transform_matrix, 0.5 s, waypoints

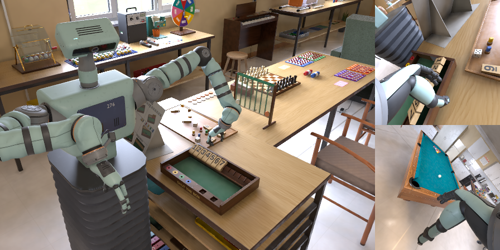R 433 -173 382, 0 0 -100, 100 0 0, 81, tips 13 -10 103, 20 89 104, 5 90 105. L 154 556 113, -4 35 -94, 49 82 28, 37, tips 13 -15 104, 20 -64 105, 6 -64 105. Base. Camera 1021 -470 973, -63 60 -50, 68 73 1
right matrix: 0.000 1.000 -0.002 0.433 1.000 0.000 0.000 -0.173 0.000 -0.002 -1.000 0.382; gripper: 0.081; thumb: 0.013 -0.010 0.103; index: 0.020 0.089 0.104; middle: 0.005 0.090 0.105
left matrix: -0.869 0.493 -0.045 0.154 0.449 0.823 0.347 0.556 0.208 0.281 -0.937 0.113; gripper: 0.037; thumb: 0.013 -0.015 0.104; index: 0.020 -0.064 0.105; middle: 0.006 -0.064 0.105
base: 0.000 0.000 0.000

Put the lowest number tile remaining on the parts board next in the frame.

right matrix: 0.000 1.000 -0.003 0.433 1.000 0.000 -0.001 -0.173 -0.001 -0.003 -1.000 0.382
left matrix: -0.903 -0.425 -0.057 0.089 -0.424 0.868 0.257 0.606 -0.060 0.257 -0.965 0.109; index: 0.020 -0.065 0.105; middle: 0.006 -0.065 0.105
